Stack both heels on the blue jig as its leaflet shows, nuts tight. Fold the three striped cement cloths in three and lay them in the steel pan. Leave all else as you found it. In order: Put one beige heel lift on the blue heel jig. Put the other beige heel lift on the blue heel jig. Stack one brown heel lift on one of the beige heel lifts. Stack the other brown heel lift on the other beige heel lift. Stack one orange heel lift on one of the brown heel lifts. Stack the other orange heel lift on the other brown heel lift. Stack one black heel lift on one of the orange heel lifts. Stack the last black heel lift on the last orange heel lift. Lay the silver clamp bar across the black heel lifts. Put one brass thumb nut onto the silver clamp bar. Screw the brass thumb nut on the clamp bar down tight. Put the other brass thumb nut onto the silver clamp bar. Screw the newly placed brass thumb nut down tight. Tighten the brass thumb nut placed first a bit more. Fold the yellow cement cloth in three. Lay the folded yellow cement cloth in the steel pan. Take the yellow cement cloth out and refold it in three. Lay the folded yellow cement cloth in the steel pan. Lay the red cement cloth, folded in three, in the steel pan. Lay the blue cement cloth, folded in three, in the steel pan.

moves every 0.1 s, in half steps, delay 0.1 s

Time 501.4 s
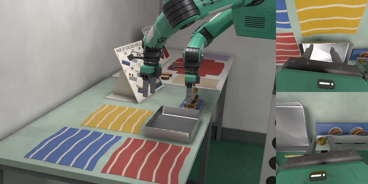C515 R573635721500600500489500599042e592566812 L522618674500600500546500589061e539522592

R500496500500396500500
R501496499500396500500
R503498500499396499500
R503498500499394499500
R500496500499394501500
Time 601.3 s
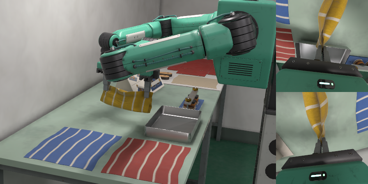C515 R477622695499600500453500412004e542555763 L520620675500600500534500594005e489569587

R548490513500534500500 L516488468499534499500
R551494513501534499500 L516492468500534500500
R554496513501534499500 L516496468500534500500
R555496511499534499500 L516496468500534500500
R557498507499534499500 L515496470500534500500
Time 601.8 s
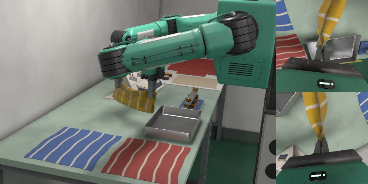C515 R490620700500600500428500431004e550555772 L524618667500600500562500578005e488565582

R558498508501534499500 L513498471500534500500
R560498504501534499500 L512498476500534500500
R564498502500536500500 L511498477500536500500
R565500501500536500500 L511498477500536500500
R565500501500534500500 L512498478500534500500
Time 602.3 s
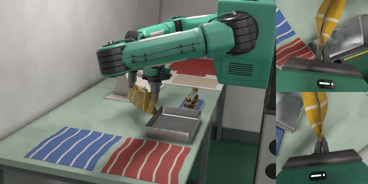C515 R507619702499600500408499460004e561556780 L528618659500600500586500552005e487562576

R565500501500534497500 L512500478500534500500
R565500498500534497500 L509500479500534500500
R566502494500534500500 L509500481500534500500
R569502491500536500500 L511500486500536500500
R570502490500536500500 L511502488500536500500
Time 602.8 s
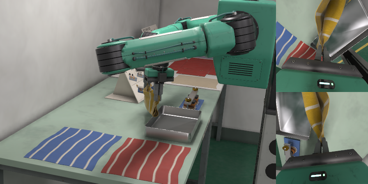C515 R523620702500600500401500488004e568558784 L530618655500600500597500526005e487560573

R569504488501534499500 L512504490500536500500
R568504487501534499500 L512504490500534500500e500500497
R566504488499534499500 L510502490500532500500e501502499
R552502491500526500500 L505502491500526500500
R537502493500518500500 L505500494500518500500
